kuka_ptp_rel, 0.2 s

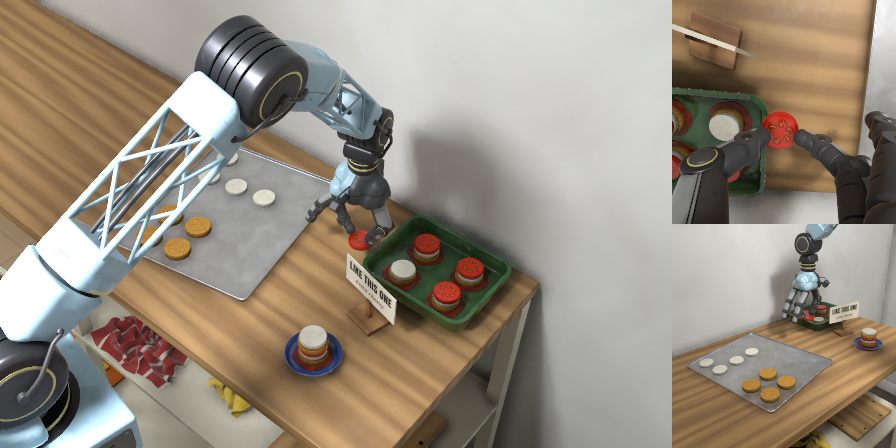R joints 2 53 17 88 -19 42 -80, 801 117 959, 0 2 -100, -21 98 2, 27, tips 0 -28 175, 30 103 172, 0 22 178, -30 103 172. Torso joints 641. Base. Camera -40 -786 2195, 46 54 -70, 76 -64 1

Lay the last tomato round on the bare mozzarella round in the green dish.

PTP_REL {A1 3.27, A2 1.47, A3 0.31, A4 -2.72, A5 -0.21, A6 1.37, A7 -3.54}
GRIP(12.1)
